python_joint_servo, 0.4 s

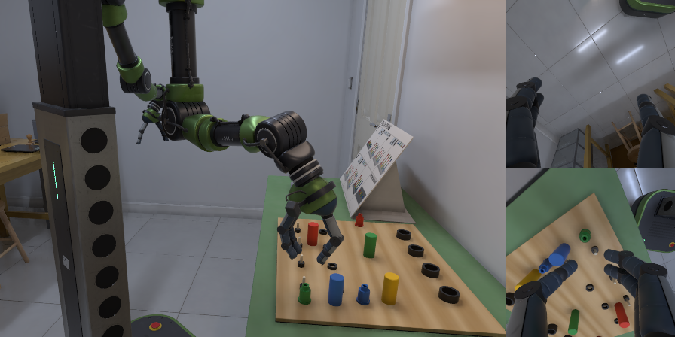R joints 95 -6 105 14 -61 159, 71 -626 99, 1 1 -100, -24 97 0, 36, tips 0 -27 145, 12 27 146, -12 26 147. L joints 41 32 53 -27 -115 -46, 442 593 98, 0 0 -100, -100 0 0, 126, tips 0 75 145, 12 -74 147, -12 -74 147. Torso joints 765. Base. Camera -451 -983 433, 69 68 -26, 70 -71 2
right.servo_j([1.655, -0.111, 1.827, 0.244, -1.063, 2.773])
right.gripper.move(0.036)
right.move_thumb(0.000, -0.027, 0.145)
right.move_index(0.012, 0.027, 0.146)
right.move_middle(-0.012, 0.026, 0.147)
left.servo_j([0.712, 0.564, 0.918, -0.480, -2.001, -0.798])
left.gripper.move(0.126)
left.move_thumb(0.000, 0.075, 0.145)
left.move_index(0.012, -0.074, 0.147)
left.move_middle(-0.012, -0.074, 0.147)
torso.move(0.765)
base.move(0.000, 0.000, 0.000)

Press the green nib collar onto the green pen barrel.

right.servo_j([1.693, -0.072, 1.753, 0.222, -1.017, 2.790])
right.move_thumb(0.000, -0.028, 0.145)
left.servo_j([0.711, 0.565, 0.916, -0.480, -2.001, -0.797])
